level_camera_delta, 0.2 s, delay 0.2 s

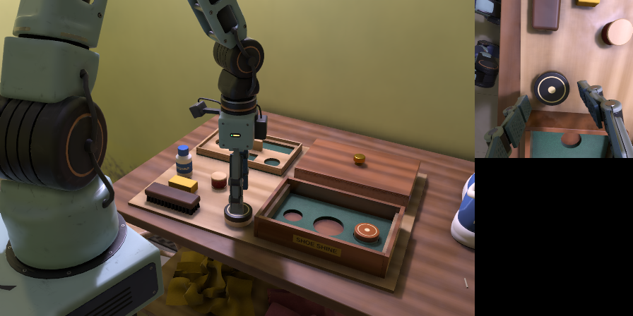R 4 519 756, 1 100 1, 13 -1 99, 72. Base. Camera 592, 0 50 86, 100 0 0

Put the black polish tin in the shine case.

R499504497499500501500
